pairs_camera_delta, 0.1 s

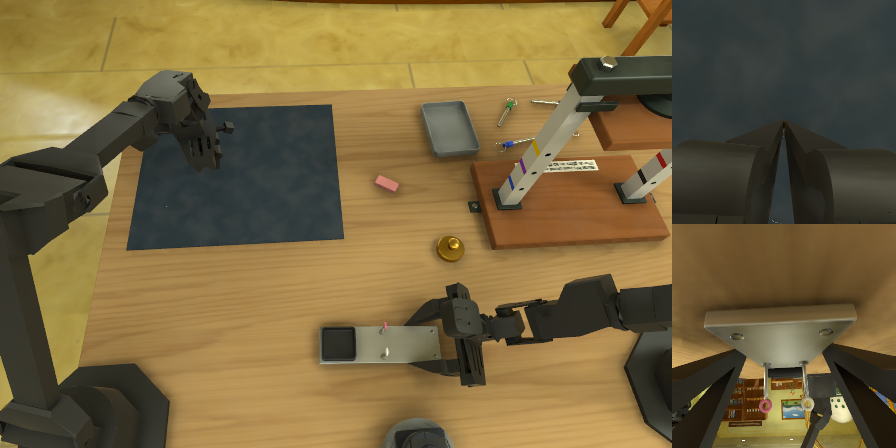R 126 196 691, -80 31 52, 3 88 -47, 60. L -242 -117 834, 3 50 87, 27 83 -49, 1. Camera 1472, 3 -47 -88

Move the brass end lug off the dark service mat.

R: position x=+1 y=+0 z=+0 rotation rx=+0.0 ry=+0.1 rz=-0.3 grip=-5 | L: position x=+7 y=+8 z=-28 rotation rx=+0.6 ry=+2.7 rz=+5.9 grip=-1
